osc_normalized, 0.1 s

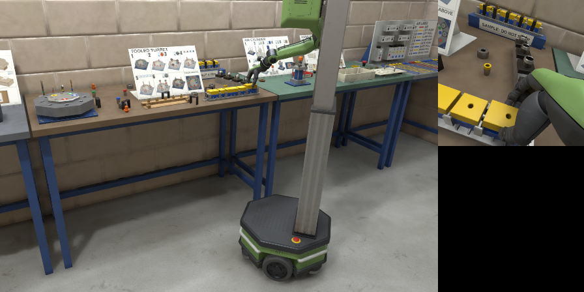R 335 -360 924, 21 23 -95, 69 -73 -2, 34, tips 14 19 124, 23 68 126, 7 69 125, -10 44 55. Base. Camera -106 1765 1472, 26 -87 -41, -95 -30 3

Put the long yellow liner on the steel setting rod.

[0.000, -0.002, -0.009, 0.000, 0.000, 0.000, 0.59, 0.000, 0.000, 0.000, 0.000, 0.000, 0.000, 0.000, 0.000, 0.000, 0.000, 0.000, 0.000, 0.000, 0.000, 0.000]
